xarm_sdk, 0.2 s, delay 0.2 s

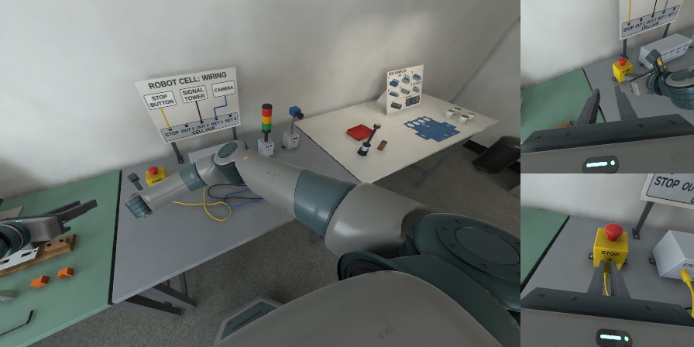R 767 163 59, 81 -1 -59, -1 -100 1, 14. L 628 324 220, 77 -28 -57, -34 -94 0, 36. Base. Head -26 47. Camera 121 -34 679, 61 -30 -73, -44 -90 0
right.set_servo_cartesian([766.8, 162.8, 59.5, 179.3, -53.7, 0.3])
right.set_gripper_position(95)
left.set_servo_cartesian([627.8, 324.0, 219.8, -179.8, -55.3, -20.2])
left.set_gripper_position(239)
base.move(0.0, 0.0, 0.0)
head.move(-26.4, 47.0)

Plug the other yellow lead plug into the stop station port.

right.set_servo_cartesian([774.7, 161.6, 60.4, 179.7, -55.6, 0.1])
right.set_gripper_position(3)
left.set_servo_cartesian([629.7, 324.7, 218.4, -179.9, -55.2, -20.1])
base.move(0.7, 0.2, 0.0)
